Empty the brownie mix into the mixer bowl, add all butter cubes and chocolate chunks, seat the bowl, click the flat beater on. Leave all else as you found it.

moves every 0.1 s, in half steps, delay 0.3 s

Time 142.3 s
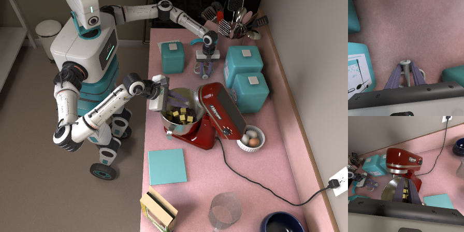C555 R517721414571567522492539408014e412712366 L552800526501600492400500494025e491723575

L500454500
L500434500
L500422500
L500428500
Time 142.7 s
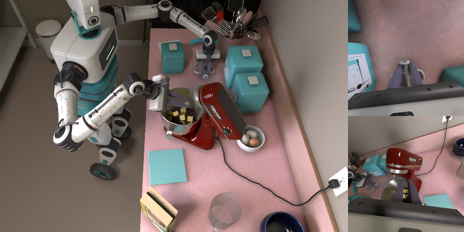C555 R518721414571567522492539408014e412712366 L552798526501600492400500494025e491722575

L500444500
L498470499
hold
L500500500
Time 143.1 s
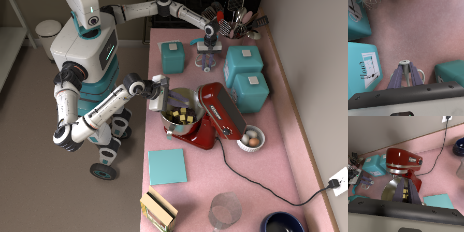C555 R518721414571567522492539408014e412712366 L553783527501600492400500494025e491716576

hold
hold
L500498500
hold
hold
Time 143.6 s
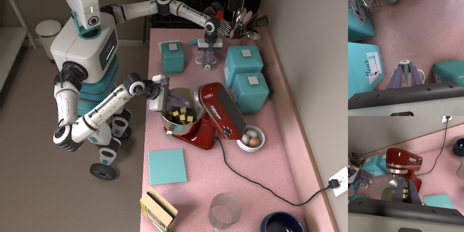C555 R518721414571567522492539408014e412712366 L552780526501600492400500494025e491715575

L497480483496496502500
L494462464490490503500e498480489
L489444443483484503500
L480432429479482505500
L472428419475480507500
L468428413475480507500
